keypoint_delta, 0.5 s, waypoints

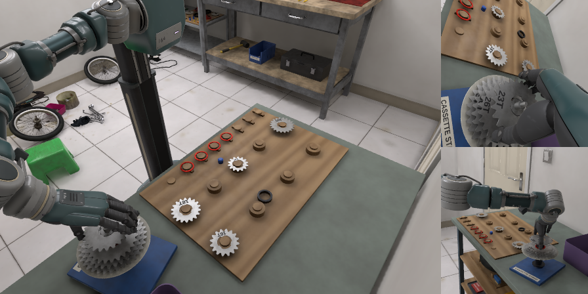R -265 513 323, 1 100 -5, 92 1 39, 93, tips 22 9 127, 23 122 116, 4 112 125, -13 109 120, -27 104 103. Base. Camera 653, -2 67 74, 100 4 0

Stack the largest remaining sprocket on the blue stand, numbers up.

R501512499512500508484500496t498513500i500500500m500491502r501494502l500501500 B500500500
